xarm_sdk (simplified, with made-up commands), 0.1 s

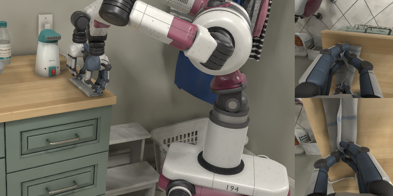R 686 -31 829, 0 0 -100, 71 71 0, 0, tips 0 -10 145, 23 -1 145, 0 6 149, -23 -1 145. L 567 74 827, -5 -5 -100, 71 71 -7, 0, tips 0 8 145, 23 4 145, 0 -7 149, -23 4 145. Camera 103 1628 1482, 15 -91 -39, -97 -20 10
right.set_servo_cartesian([685.5, -31.2, 828.7, 179.8, -0.1, 135.0])
right.set_gripper_position(0)
right.move_thumb(0.0, -9.8, 145.5)
right.move_index(23.0, -1.5, 145.1)
right.move_middle(0.0, 6.1, 148.8)
right.move_ring(-23.0, -1.0, 144.9)
left.set_servo_cartesian([567.3, 73.6, 826.8, -176.0, 0.0, 135.0])
left.set_gripper_position(0)
left.move_thumb(0.0, 8.4, 145.3)
left.move_index(23.0, 4.5, 144.6)
left.move_middle(0.0, -6.7, 148.7)
left.move_ring(-23.0, 4.4, 145.0)

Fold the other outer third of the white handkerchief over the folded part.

right.set_servo_cartesian([686.9, -30.4, 828.7, 179.7, -0.1, 135.0])
right.move_thumb(0.0, -13.8, 144.0)
right.move_index(23.0, 11.5, 146.6)
right.move_middle(0.0, 11.1, 146.8)
right.move_ring(-23.0, 12.0, 146.4)
left.set_servo_cartesian([568.1, 74.7, 827.4, -176.0, 0.0, 135.0])
left.move_thumb(0.0, 13.4, 143.8)
left.move_index(23.0, -8.5, 146.1)
left.move_middle(0.0, -11.2, 146.7)
left.move_ring(-23.0, -8.1, 146.5)
